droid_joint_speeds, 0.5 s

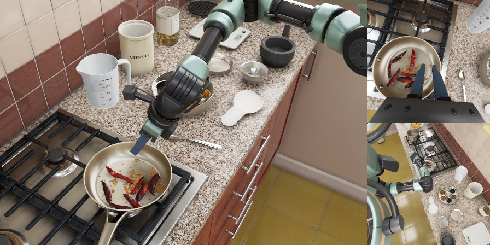R joints 13 88 -102 116 -125 82 92, 425 278 113, 45 9 -89, 27 -96 4, 18. Torso joints 621. Camera -25 714 772, 43 -59 -68, -79 -61 3

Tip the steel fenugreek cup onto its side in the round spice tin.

[0.68, 0.18, -0.01, 0.14, 0.47, -0.14, -0.91, 0.85, 0.000]
